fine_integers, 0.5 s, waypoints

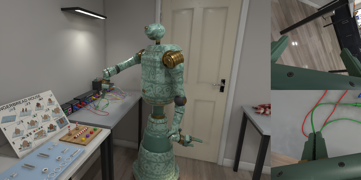R 457 -152 1008, 21 -5 -98, -13 -99 2, 3. L -166 320 691, -90 31 -32, -2 69 72, 110. Base. Camera 727 1213 1437, -37 -89 -26, -92 38 1
45709,-15197,100797,30811,-1930,3331,259,-16575,32032,69104,5191,-19087,-8002,11000,0,0,0

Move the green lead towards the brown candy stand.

47564,-5191,92614,31005,-2007,3294,0,-16583,32028,69105,5194,-19085,-8004,11000,-1,-6,1
